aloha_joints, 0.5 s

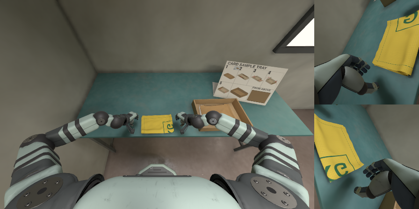R joints 47 54 111 118 45 42 -83, 442 -151 889, 0 0 -100, 90 43 0, 38, tips 12 14 105, 18 65 105, 4 65 105, -11 66 103. L joints 48 55 109 118 43 42 -82, 445 153 887, 1 0 -100, -91 41 -1, 39, tips 13 -14 104, 18 -65 105, 3 -65 105, -10 -65 102. Torso joints 826. Base. Head 0 55. Camera 126 0 1549, 57 0 -82, 0 -100 0
[0.845, 0.956, 1.895, 2.056, 0.742, 0.736, -1.432, 0.48, 0.013, -0.014, 0.104, 0.018, -0.065, 0.105, 0.003, -0.065, 0.105, -0.010, -0.065, 0.102, 0.819, 0.950, 1.941, 2.060, 0.781, 0.725, -1.441, 0.47, 0.012, 0.014, 0.105, 0.018, 0.065, 0.105, 0.004, 0.065, 0.105, -0.011, 0.066, 0.103, 0.826, 0.000, 0.000, 0.000, 0.000, 0.959]

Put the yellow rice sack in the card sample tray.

[0.815, 0.666, 1.840, 1.938, 0.947, 0.920, -1.204, 0.47, 0.013, -0.014, 0.104, 0.018, -0.065, 0.105, 0.003, -0.065, 0.105, -0.010, -0.065, 0.102, 0.811, 0.691, 1.858, 1.945, 0.938, 0.890, -1.244, 0.48, 0.012, 0.014, 0.105, 0.018, 0.065, 0.106, 0.004, 0.065, 0.106, -0.011, 0.066, 0.103, 0.826, 0.000, 0.000, 0.000, 0.000, 0.959]
